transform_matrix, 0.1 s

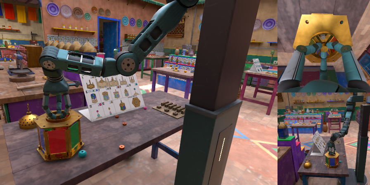R 332 416 163, -7 4 -100, -91 40 8, 16, tips 0 -14 152, 15 9 152, -14 8 152. Base. Camera -350 598 466, 70 -65 -29, -66 -75 6
matrix: -0.404 -0.912 -0.071 0.332 -0.915 0.402 0.042 0.416 -0.010 0.082 -0.997 0.163; gripper: 0.016; thumb: 0.000 -0.014 0.152; index: 0.015 0.009 0.152; middle: -0.014 0.008 0.152
base: 0.000 0.000 0.000

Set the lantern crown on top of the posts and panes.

matrix: -0.404 -0.912 -0.069 0.331 -0.915 0.401 0.043 0.415 -0.011 0.080 -0.997 0.159; gripper: 0.017; thumb: 0.000 0.013 0.135; index: -0.015 -0.012 0.126; middle: 0.016 -0.012 0.128
